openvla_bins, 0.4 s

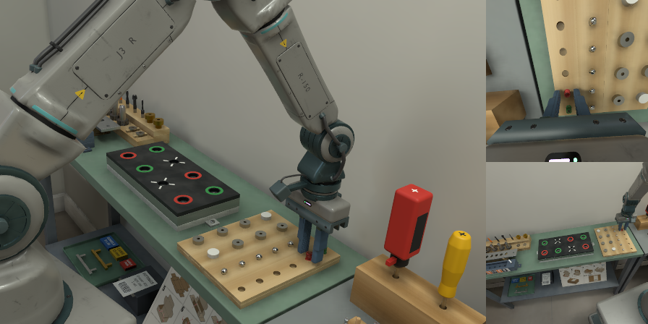R 123 162 908, -6 91 42, -60 -37 71, 26. Base. Camera 552, 6 -91 -42

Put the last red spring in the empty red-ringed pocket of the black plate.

128 128 128 128 129 129 16 128 128 128
